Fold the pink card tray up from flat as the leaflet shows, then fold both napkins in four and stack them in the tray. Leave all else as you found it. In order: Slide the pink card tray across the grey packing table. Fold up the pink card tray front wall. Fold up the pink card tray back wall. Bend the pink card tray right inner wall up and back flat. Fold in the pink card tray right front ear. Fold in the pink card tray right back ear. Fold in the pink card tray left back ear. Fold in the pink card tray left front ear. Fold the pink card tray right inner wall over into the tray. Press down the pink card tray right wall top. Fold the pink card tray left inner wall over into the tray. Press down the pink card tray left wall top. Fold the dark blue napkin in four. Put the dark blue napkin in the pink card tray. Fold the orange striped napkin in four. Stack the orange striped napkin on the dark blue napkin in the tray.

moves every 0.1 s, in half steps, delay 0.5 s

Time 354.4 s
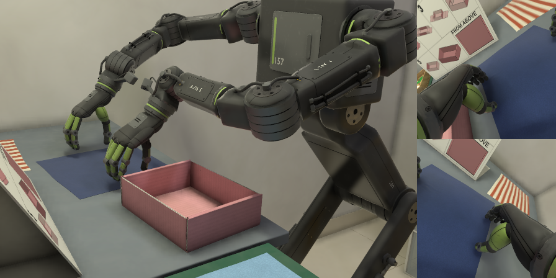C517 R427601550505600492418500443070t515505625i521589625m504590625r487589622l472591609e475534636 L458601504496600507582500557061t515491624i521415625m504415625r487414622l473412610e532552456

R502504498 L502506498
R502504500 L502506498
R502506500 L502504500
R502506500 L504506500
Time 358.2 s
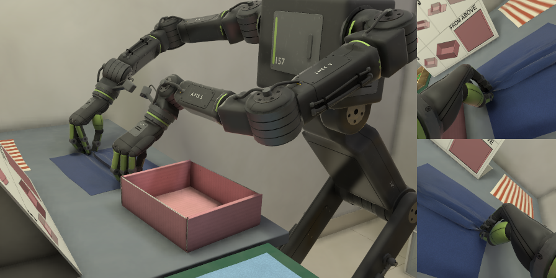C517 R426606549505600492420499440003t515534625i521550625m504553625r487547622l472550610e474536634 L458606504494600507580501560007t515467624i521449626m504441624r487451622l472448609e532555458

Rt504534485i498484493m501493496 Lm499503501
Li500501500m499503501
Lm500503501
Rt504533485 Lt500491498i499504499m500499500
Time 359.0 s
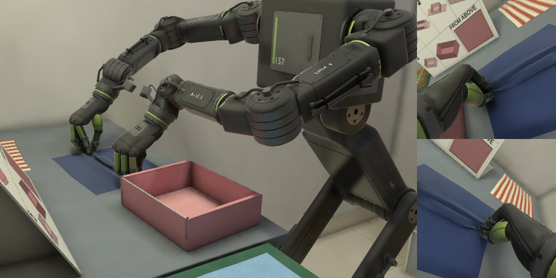C517 R426606549505600492420499440000t515536625i521549625m505550625r487547622l472549610e474536634 L458606504494600507580501560001t515467625i521451625m504451625r487453622l472451609e532555458

hold
L504506498t503469487m500507497
hold
Li497516492
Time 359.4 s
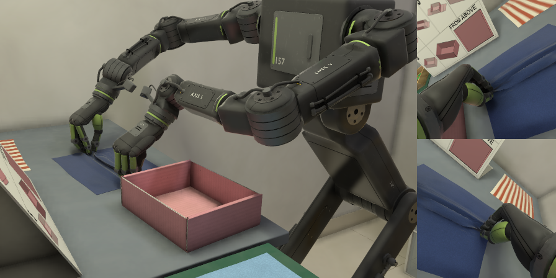C517 R426606549505600492420499440000t514536625i520549625m505550625r487547622l472549610e474536634 L458606504494600507580500560000t516465624i523451625m503451624r487453622l472451609e532555458

Li497517492m501508497
hold
hold
hold
R502504502
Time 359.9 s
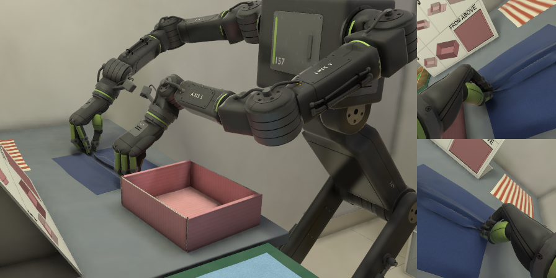C517 R426606549505600492420499440000t514536625i520549625m505550625r487547622l472549610e474536634 L458606504494600507580500560000t515465625i522451625m504451624r487453622l472451609e532555458

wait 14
R502498502 L504500498
R502492502 L504494496
R500482500500502500500 L504484496500502500500
R500472500 L502474498500504500500
R502466498500502500500 L500466498e492476494
R500464498500504500500 L498462496500502500500
R498460496e496484498 L494458494500502500500
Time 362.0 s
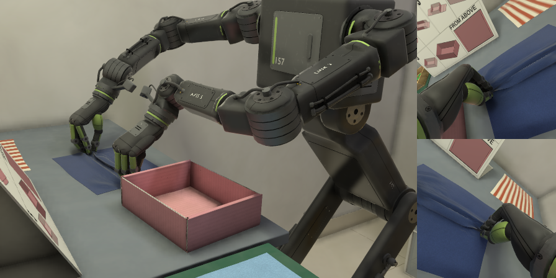C517 R426606549505600492420500440000t514536625i520549625m505550625r487547622l472549610e474536634 L458605504494600507580500560000t515465625i521450625m503451625r487453622l472451609e532555458

R496456496 L492456494500502500500
R496452494500502500500 L492454494500502500500
R496454496 L492454492500504500500
R494454494500502500500 L490454492
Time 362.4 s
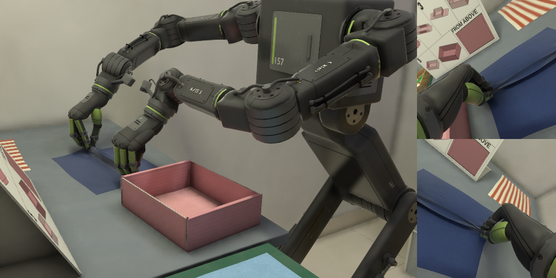C517 R426601549505600492419500441000t514536625i520549625m505550625r487547622l472549610e474534634 L458601504495600507581500559000t515465625i521450625m503451625r487453622l472451609e531552456

R492456492 L488456488
R486456488500502500500 L484458486500502500500
R482458485 L478458485
R479458483500502500500 L475460483500502500500
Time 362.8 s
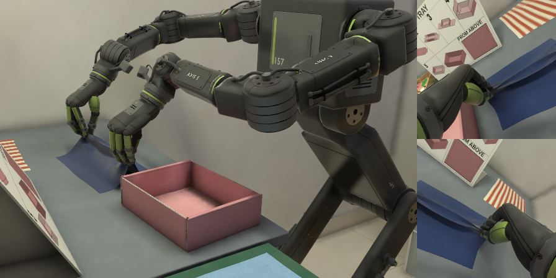C517 R424592548505600492418500443000t514536625i520549625m505550625r487547622l472549610e474531635 L456592502495600507582500558000t515465625i521450625m503451625r487453622l472451609e530547455

R478456485 L475460483
R480458485500502500500 L477460483500502502500e492470502
R482460485 L477458483500502502500
R486466486 L482466485
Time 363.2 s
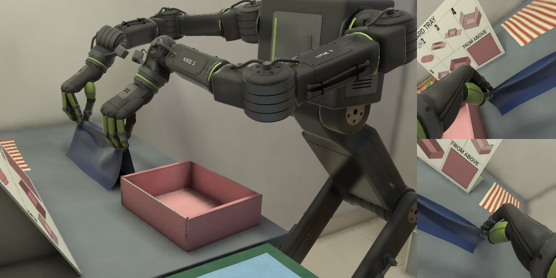C517 R422583547505600492417500444000t514536625i520549625m505550625r487547622l472549610e473530633 L453583500495600507583500556000t515464625i521450625m503451625r487453622l472451609e529542455

R490474490500502502500 L488476490
R496486494 L496486496
L500494498
R502496500
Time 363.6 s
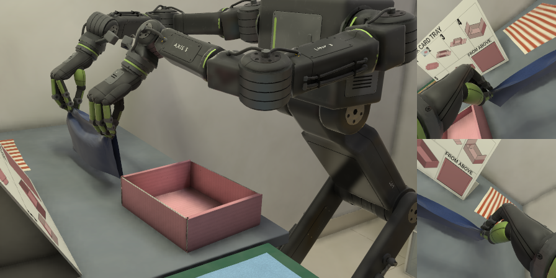C517 R416574544505600492416500445000t514536625i520549625m505550625r487547622l472549610e469528629 L447574497496600507584500555000t515464625i521450625m503451625r487453622l472451609e527537455

hold
hold
L504498500
hold
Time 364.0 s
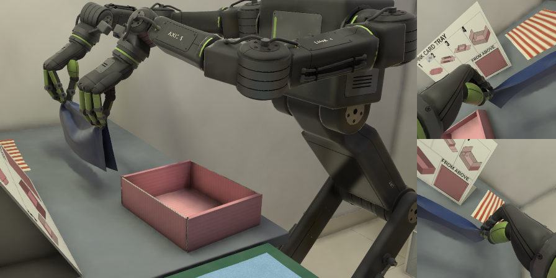C517 R413569541505600492416500446000t514536625i520549625m505550625r487547622l472549610e468527626 L443569494495600507584500554000t515464625i521450625m503451625r487453622l472451609e526533456

hold
hold
hold
hold
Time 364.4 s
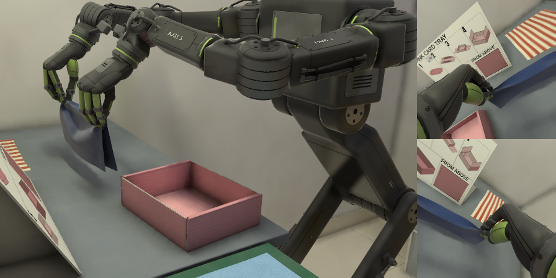C517 R413569541505600492416500446000t514536625i520549625m505550625r487547622l472549610e468527626 L443569494495600507584500554000t515464625i521450625m503451625r487453622l472451609e526533456

hold
hold
hold
hold
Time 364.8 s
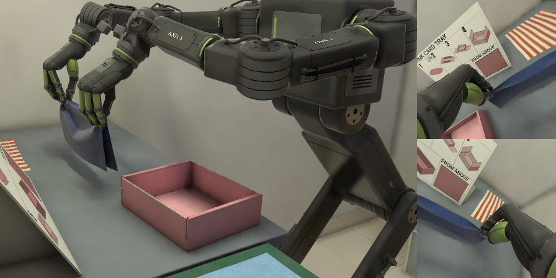C517 R413569541505600492416500446000t514536625i520549625m505550625r487547622l472549610e468527626 L443569494495600507584500554000t515464625i521450625m503451625r487453622l472451609e526533456

hold
R502504498 L502504498
R500514498 L500514496
R496524496500500498500 L496524496502500502500
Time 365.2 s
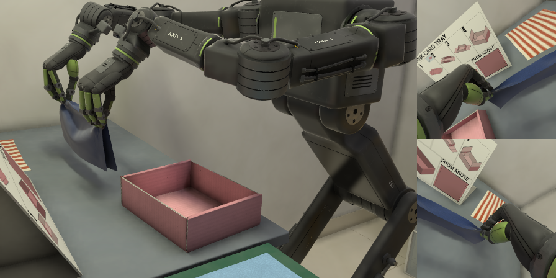C517 R413569541505600492416500446000t514536625i520549625m505550625r487547622l472549610e468527626 L443569494495600507584500554000t515464625i521450625m503451625r487453622l472451609e526533456

R496528496498500498500 L496528496
R506526502496500502500 L506528502500500504500
R518522509496500506500 L518522507498500506500
R526518515494502508500 L528518515496500508500
R531518517494502508500 L533518517496500508500
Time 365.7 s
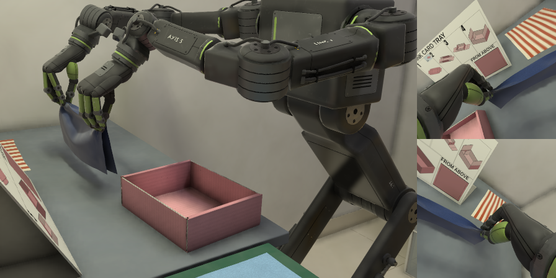C517 R413572541505600492416500446000t514536625i520549625m505550625r487547622l472549610e467528626 L443572494495600507584500554000t515464625i521450625m503451625r487453622l472451609e526534456

R533516519494502508500 L533516517494498508500
R533516519494500510500 L533516519494498510500e506512496
R533518521494500510500 L535518519494498510500
R533518519494502510500 L535518519494500510500
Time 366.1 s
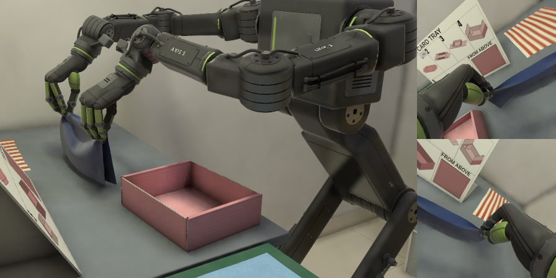C517 R414577542503599489416497446000t514536625i520549625m505550625r487547622l472549610e469530627 L444578495492599507584503554000t515464625i521450625m503451625r487453622l472451609e527538455

R533520519494502510500 L533520519494500508500
R533522519494502508500 L533522519494498508500
R531522519494502508500 L533522517494498510500
R531522517494500510500 L533522517494500510500
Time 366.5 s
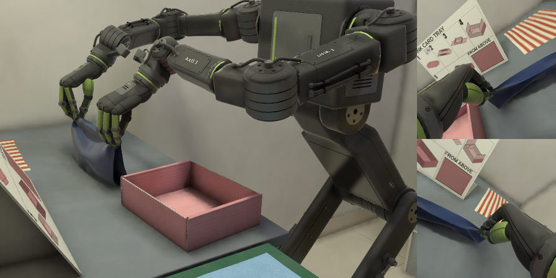C517 R421582546496599485416488447000t514536625i520549625m505550625r487547622l472549610e474530635 L451582499485599503583511555000t515464625i521450625m503451625r487453622l472451609e530542453

R531524517494500510500 L531522517492500508500e500514508
R531524517496502508500 L529524517494498508500e498514512
R529524517496502508500 L529524517494498508500e500518512
R529524517496500508500 L531526517494498508500e502520512
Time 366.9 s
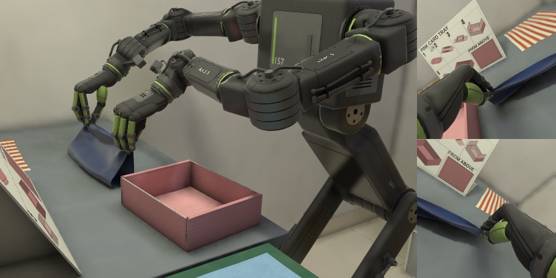C517 R427586550489597480416480449000t514536625i520549625m505550625r487547622l472549610e480530642 L457587503478597498581520555000t515464625i521450625m503451625r487453622l472451609e531546453

R531526517496500508500 L531526517496500508500
R529524517494502508500 L528524515496500506500
R527522517494502508500 L526522515494498506500
R526522515496500508500 L526520515494498508500
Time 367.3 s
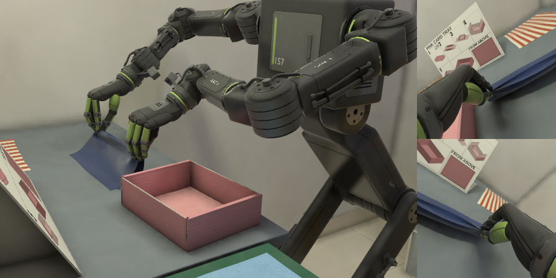C517 R433592554482596477417472451000t514536625i520549625m505550625r487547622l472549610e484529646 L463592507471595493579528555000t515464625i521450625m503451625r487453622l472451609e532550455

R524520513496500508500 L526520513496500508500
R522520513496502506500 L524520513496500506500
R522518513498500506500 L522518511496500504500
R520514511498500504500 L522514511498498504500
